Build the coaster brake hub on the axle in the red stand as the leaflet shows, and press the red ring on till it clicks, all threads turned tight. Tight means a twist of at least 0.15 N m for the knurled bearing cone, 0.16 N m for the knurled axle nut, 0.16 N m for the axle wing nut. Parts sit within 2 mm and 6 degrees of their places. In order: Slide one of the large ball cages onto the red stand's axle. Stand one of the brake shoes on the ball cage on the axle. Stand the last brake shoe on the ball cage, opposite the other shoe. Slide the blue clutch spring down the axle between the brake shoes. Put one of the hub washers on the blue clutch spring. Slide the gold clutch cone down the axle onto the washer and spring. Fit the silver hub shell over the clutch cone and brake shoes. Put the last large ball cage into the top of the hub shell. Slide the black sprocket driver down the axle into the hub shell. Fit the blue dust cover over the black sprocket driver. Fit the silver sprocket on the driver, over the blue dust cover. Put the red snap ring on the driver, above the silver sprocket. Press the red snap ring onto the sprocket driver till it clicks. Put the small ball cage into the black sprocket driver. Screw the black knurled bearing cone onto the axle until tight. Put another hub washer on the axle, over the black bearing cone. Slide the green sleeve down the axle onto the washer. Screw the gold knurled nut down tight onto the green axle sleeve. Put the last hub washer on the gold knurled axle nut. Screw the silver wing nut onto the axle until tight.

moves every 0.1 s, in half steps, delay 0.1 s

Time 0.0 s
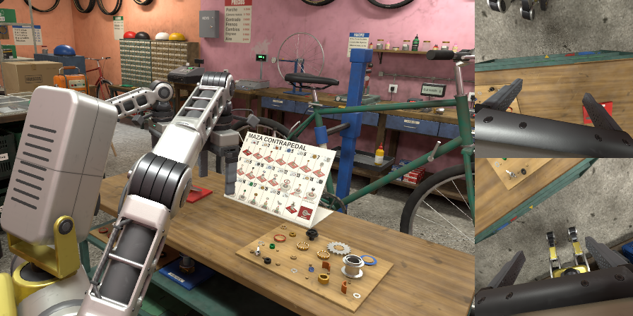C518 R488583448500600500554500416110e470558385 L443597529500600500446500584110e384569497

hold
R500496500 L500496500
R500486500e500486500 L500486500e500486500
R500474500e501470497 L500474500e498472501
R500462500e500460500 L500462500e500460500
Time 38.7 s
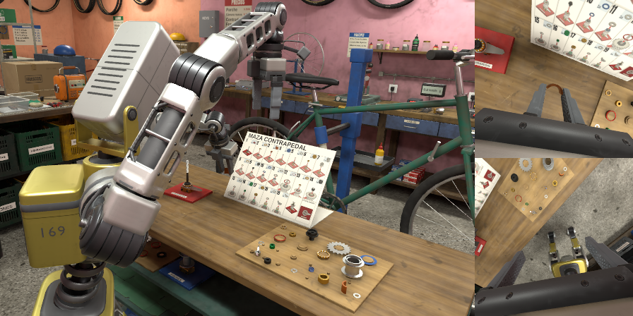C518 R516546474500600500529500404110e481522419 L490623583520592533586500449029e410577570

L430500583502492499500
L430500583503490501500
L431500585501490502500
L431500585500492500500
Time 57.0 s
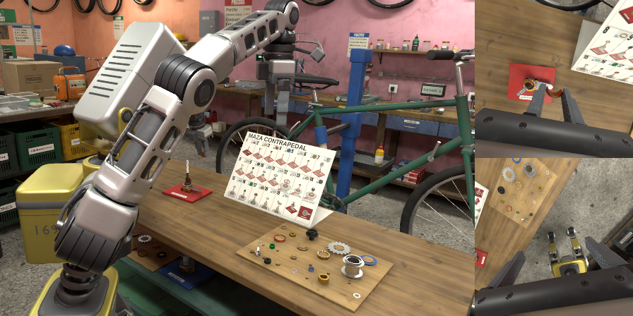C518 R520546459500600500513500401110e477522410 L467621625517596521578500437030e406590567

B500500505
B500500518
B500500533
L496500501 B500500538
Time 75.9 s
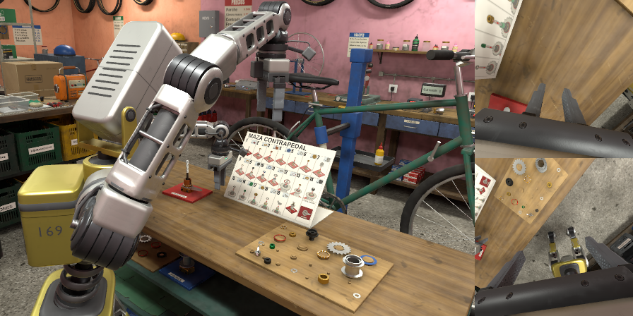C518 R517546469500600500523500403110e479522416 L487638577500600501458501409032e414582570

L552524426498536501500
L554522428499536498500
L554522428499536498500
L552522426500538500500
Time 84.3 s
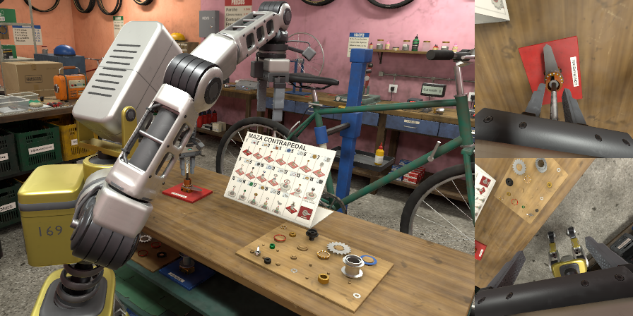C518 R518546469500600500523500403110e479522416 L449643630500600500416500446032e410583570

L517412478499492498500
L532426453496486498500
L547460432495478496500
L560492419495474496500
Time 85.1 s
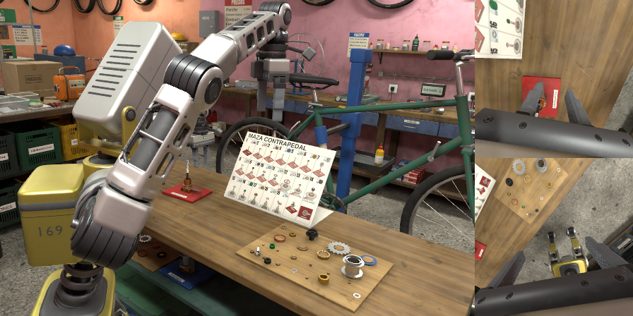C518 R518546469500600500523500403110e479522416 L468627604505600496435500424043e405582569

L565514413495472492500
L565514413493472493500
L565514413494470494500
L564514414496470493500
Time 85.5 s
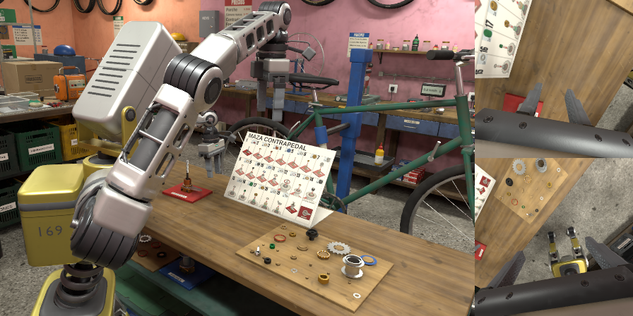C518 R517546469500600500523500403110e479522416 L484630583512599494455500411043e407582569

L564514414497470492500
L565512416497472492500
Re500500500 L565512416497472492500e545494504
L565512416497470492500
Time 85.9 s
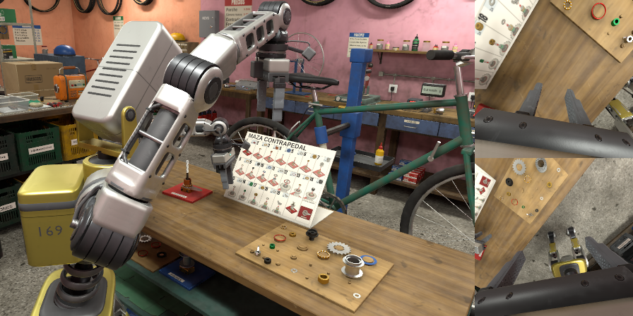C518 R517546469500600500523500403110e479522416 L496633567517598496473500404043e413583570

L565512416497470492500
L562516415497470492500
L563512417499470491500
L563512417500472493500
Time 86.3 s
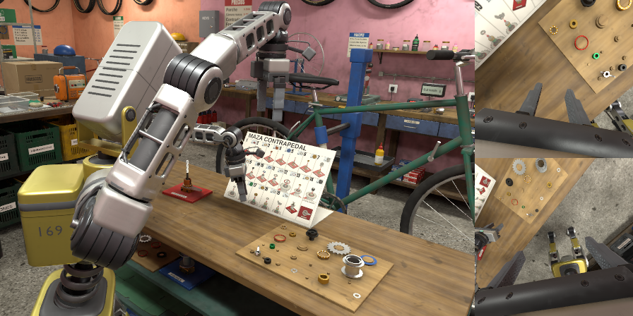C518 R518546469500600500523500403110e479522416 L510636548524597499495500400043e426581570

L563512417500472493500e584494482
L563512417500470493500
L563512417500470493500
L563514417500470493500
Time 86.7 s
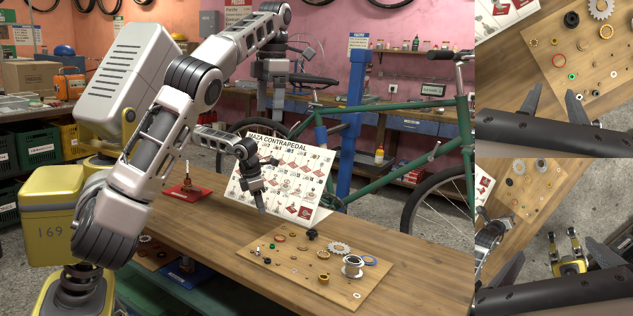C518 R517546469500600500523500403110e479523416 L526639528529596506519501402043e450581564

L563512417502470492500
L563510417502470492500
L561512418502472492500
L561512418503472493500e585502425
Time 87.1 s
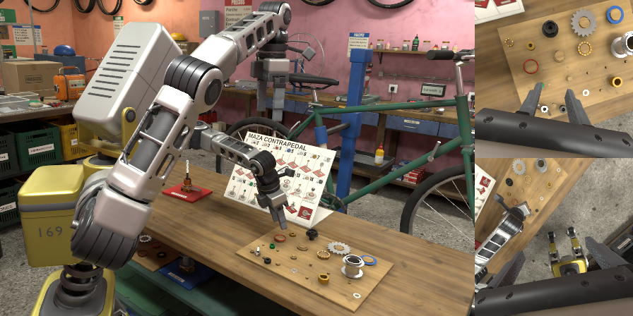C518 R518546469500600500523500403110e479523416 L539641510532594514540500408043e470583552

L561512418503472493500
L561514418503472493500
L560518419503472493500
L560520419505474492500
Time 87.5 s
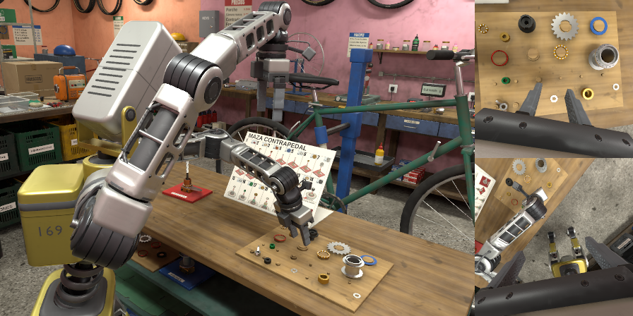C518 R518546469500600500523500403110e479522416 L551644494532592522557500418043e483584537

L552530426504480495500
L546538438502488496500
L533538455501494497500
L522532472
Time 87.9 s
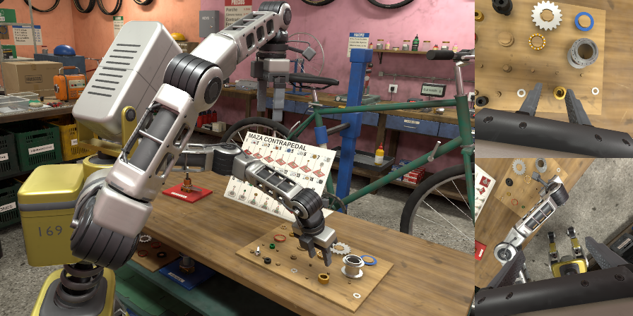C518 R518546469500600500523500403110e479522416 L562651479531591529567500426043e493589514

L511518488
L503506498
hold
hold
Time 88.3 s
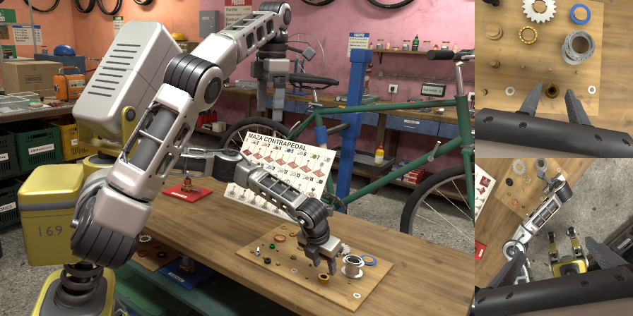C518 R517546469500600500523500403110e479522416 L564654476531591529567500426043e494591507

L500514500
L500528500
L499534498
L500528500500498500500
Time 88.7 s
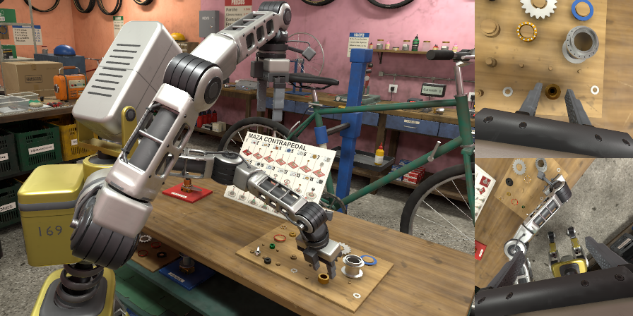C518 R518546469500600500523500403110e479522416 L564658476531591529567500426043e494593507

L500520500
L500512500
hold
hold
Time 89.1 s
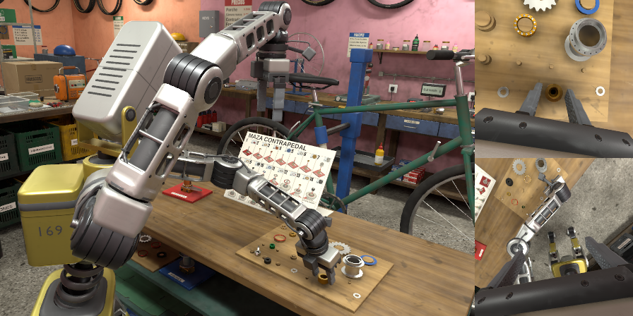C518 R518546469500600500523500403110e479522416 L564662476531591529568500427043e493596506

L500500500500500500460
L500500500500500500460
L500500500500500500470
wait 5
L500478500
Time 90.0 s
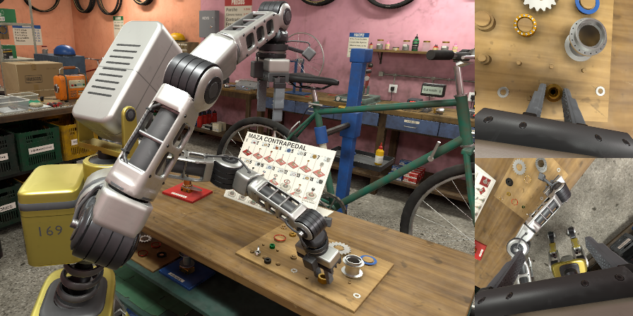C518 R518546469500600500523500403110e479522416 L564662476531591529568500427030e493596506

L500452500
L499424503
L496408505
L490398514500496500500
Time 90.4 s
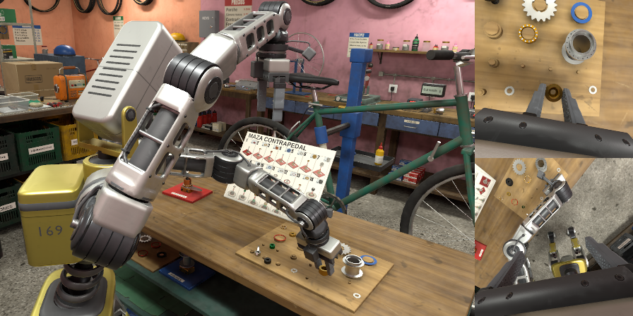C518 R518546469500600500523500403110e479522416 L564650476531591529568500427030e494588509

L482400524500492500500
L470410543500486500500
L458424557501480502500
L449444573501476502500
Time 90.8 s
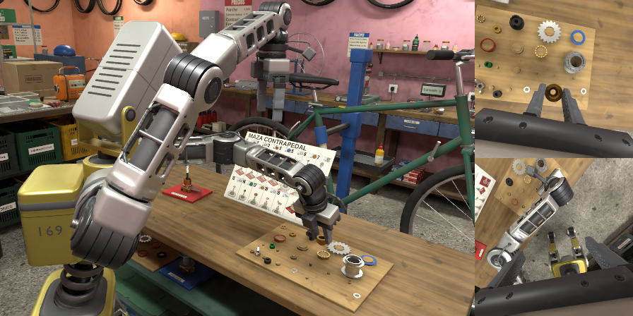C518 R518546469500600500523500403110e479522416 L560631482530590530572499431030e492580516

L442462580500474500500
L437480588500472500500
L436492589499470503500e456492576
L436500589499468503500e453494571
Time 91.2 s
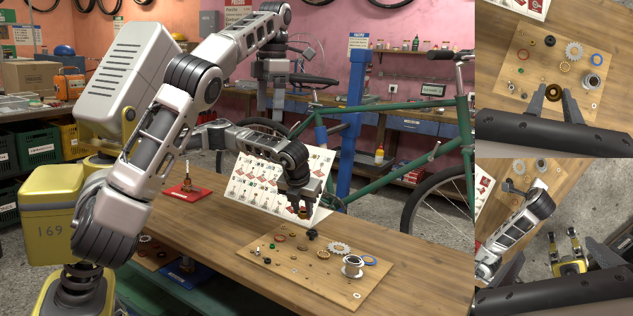C518 R518546469500600500523500403110e479522416 L548622499524590536584499445030e485575532

L436502589500468500500
L434502590501470502500
L436500589501472502500e439484560
L435500587500470500500e436482555
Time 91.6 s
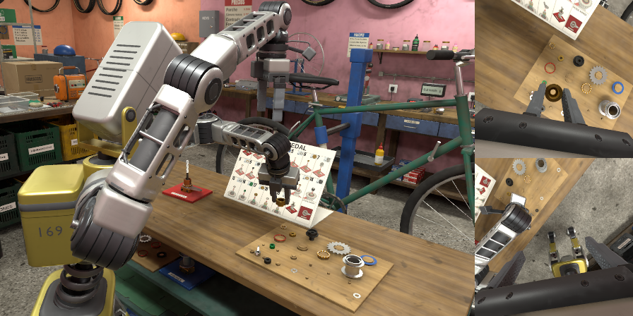C518 R518546469500600500523500403110e479522416 L532622520514591540595500468030e471573550

L435500587500470500500e434494552
L435502587501470502500
L435500587501470502500
L435500587500470500500
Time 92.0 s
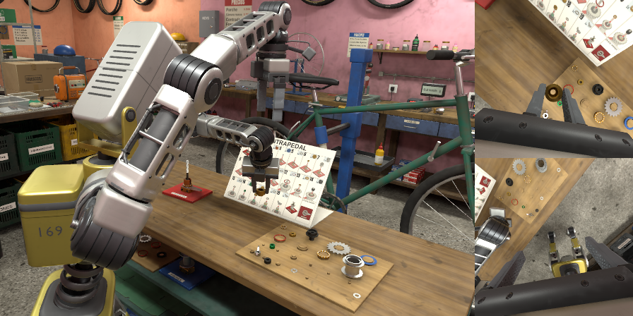C518 R518546469500600500523500403110e479522416 L519622537506591542599500488030e460573559

L435498587500472500500
L436498586500472500500
L436500586500470500500
L436500586501470502500
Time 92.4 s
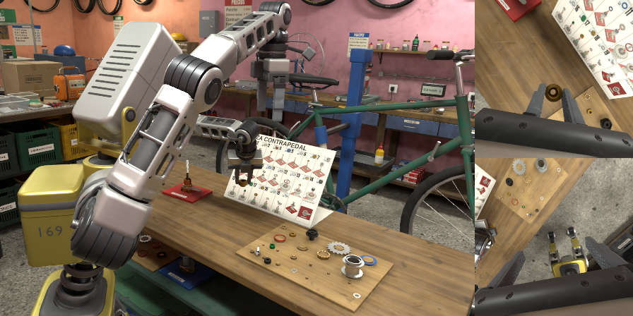C518 R518546469500600500523500403110e479522416 L505622556496591542600499509030e443575567

L436500586501470502500
L436498586500470500500
L435498584500472500500
L435500584500472500500
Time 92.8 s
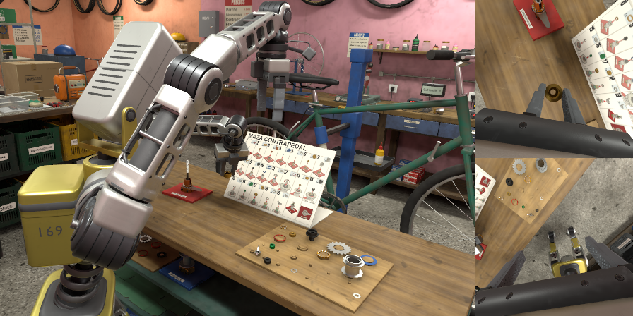C518 R518546469500600500523500403110e479522416 L491622575487591540595500532030e428578570

L436500586501472502500
L436500586501470502500
L435500584502470499500
L435500584502472499500
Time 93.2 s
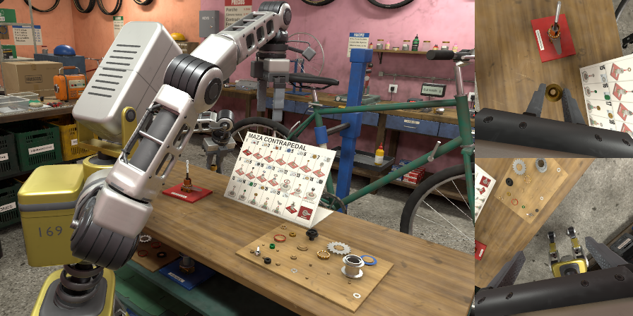C518 R518546469500600500523500403110e479522416 L477622594478591536585500552030e417580570

L435498584500472500500
L437500583500470500500
L438500585503470501500
L440498581501472502500
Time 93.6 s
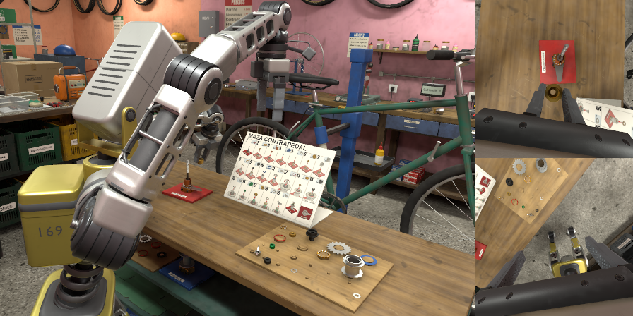C518 R518546469500600500523500403110e479522416 L462622612471591530572500570030e412582570

L443498574501474502500
L457500559502480499500
L471500540502488499500
L489498519
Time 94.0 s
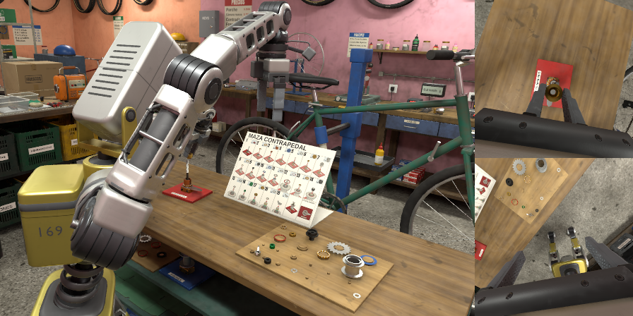C518 R518546469500600500523500403110e479522416 L449622629465591523556500583030e414581570

L499498506501498502500
hold
hold
L500510500
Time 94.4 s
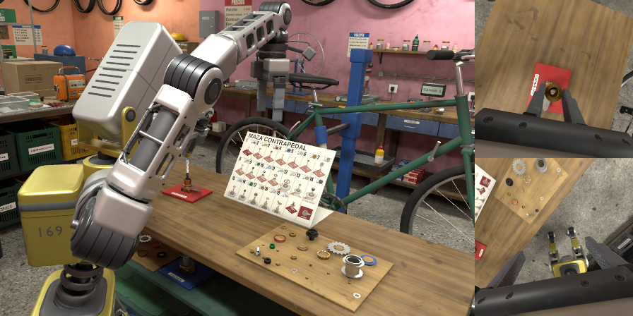C518 R518546469500600500523500403110e479522416 L448622631464591523555500584030e414581570

L500520500
L500522500
L500522500
L500532500
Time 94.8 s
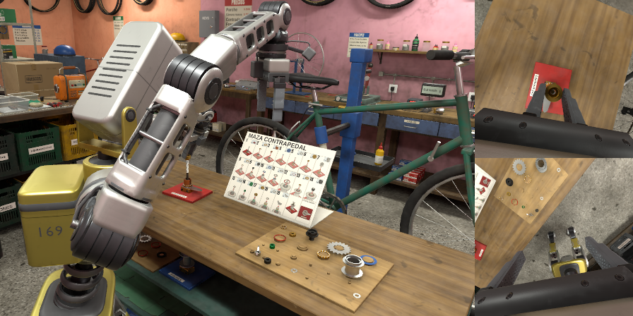C518 R518546469500600500523500403110e479522416 L448625631464590523555500584030e414582570

L500544500
L500560500
L500572500
L500568500
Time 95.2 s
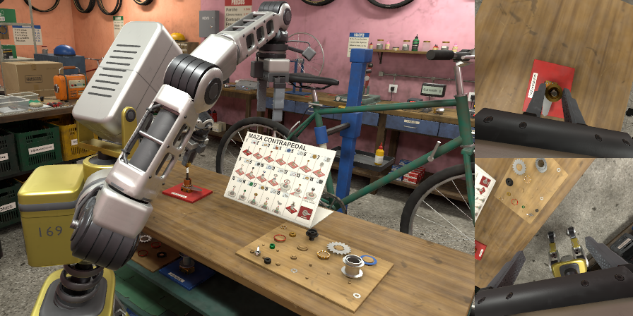C518 R518546469500600500523500403110e479522416 L448637631464590523555500584030e414583570

L500554500
L500536500
L500522500
L500510500
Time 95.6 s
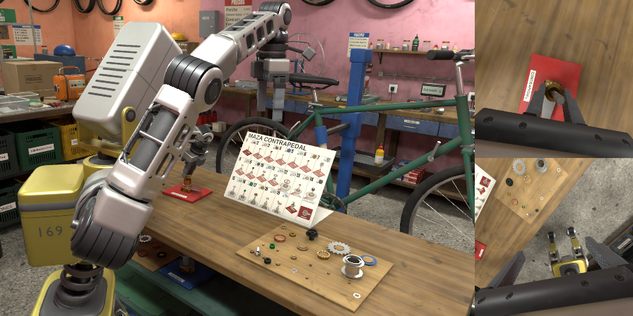C518 R518546469500600500523500403110e479522416 L448647631464591523555500584030e415585570

hold
hold
L500500500500500500514
hold
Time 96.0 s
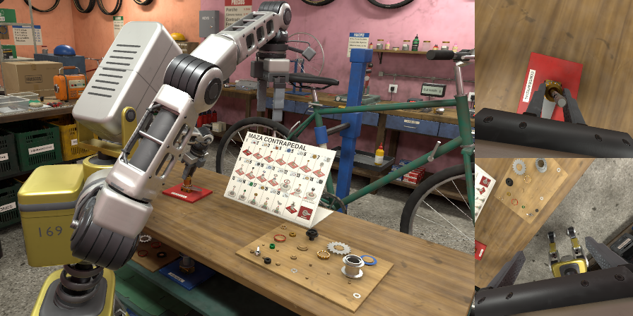C518 R518546469500600500523500403110e479522416 L448648631464591523555500584030e415585570

hold
hold
L502506499
L500514500
L500520500
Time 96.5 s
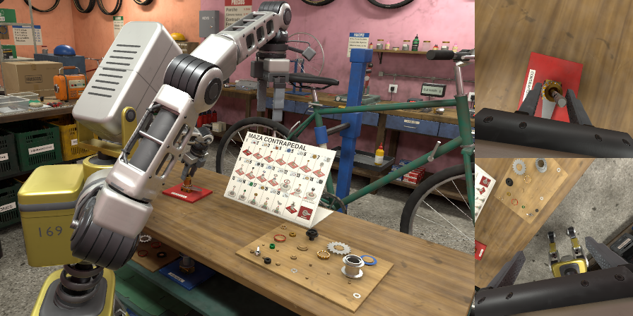C518 R517546469500600500523500403110e479522416 L449649630464591523555500584044e416585570

L500520500
L500514500
hold
hold
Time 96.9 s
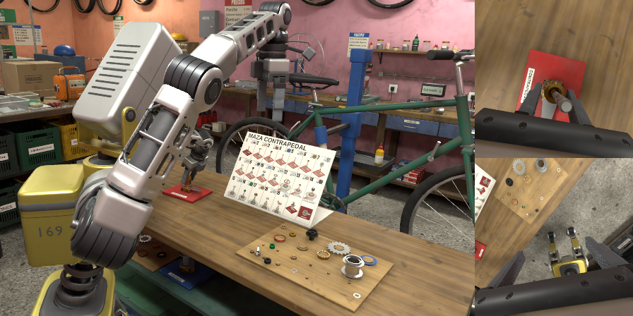C518 R518546469500600500523500403110e479522416 L449653631464591523555500584044e417586570

L500500500500500500482
hold
hold
hold
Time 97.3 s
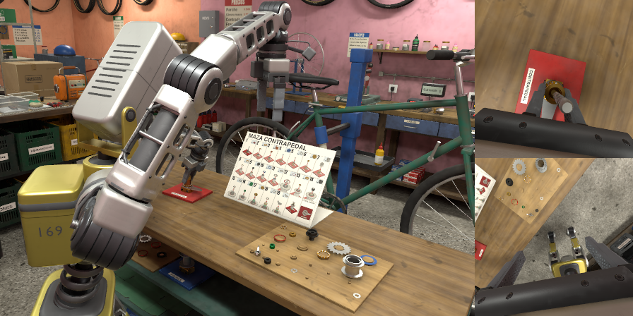C518 R518546469500600500523500403110e479522416 L448653631464591523555500584031e417586570

L500500500500500500513
hold
hold
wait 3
L500478500
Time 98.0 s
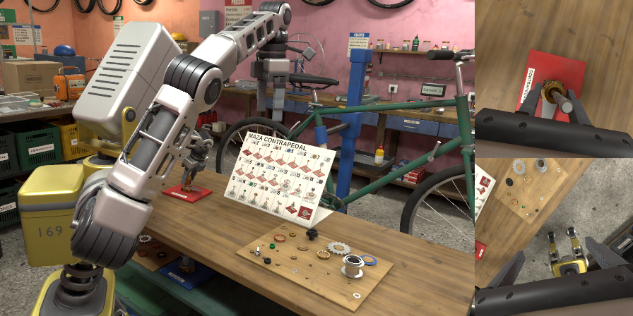C518 R518546469500600500523500403110e479522416 L448653631464591523555500584044e416586570

L500450500
L500422500
L503406498
L515402490499502498500
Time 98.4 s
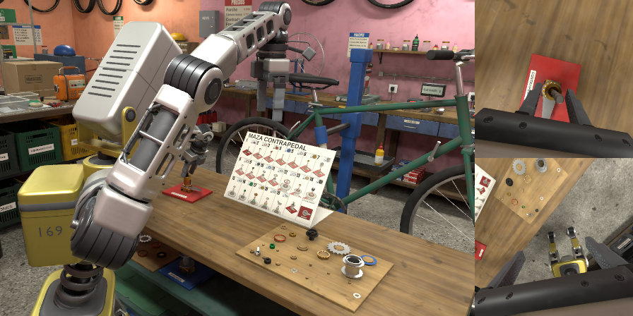C518 R518546469500600500523500403110e479522416 L448643631464591523555500584044e414584570

L531410478498502497516
L556444457497502495500
L578480440496504493500
L589504431493504493500
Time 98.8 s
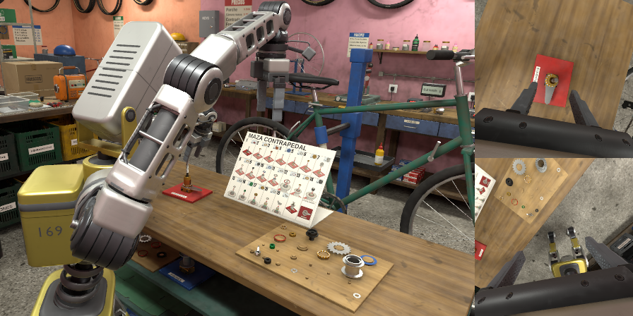C518 R517546469500600500523500403110e479522416 L458625624468592522556499583060e417582570

L589514431492504491500
L587516432494504490500
L587516432494504490500
L589516431493504493500e551496494
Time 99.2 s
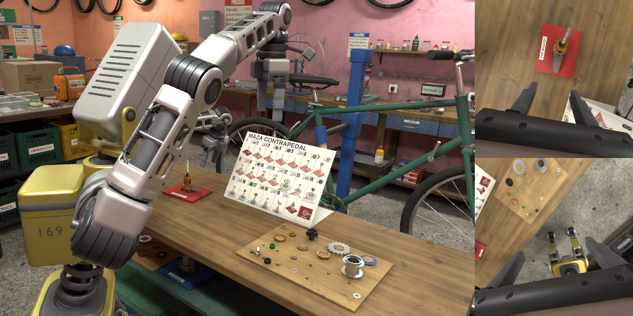C518 R518546469500600500523500403110e479522416 L474627611474595519558500581060e423582571

Re500500500 L590514433493504493500e555494493
L590514433494504490500
L587514432494504490500
L587516432492506491500
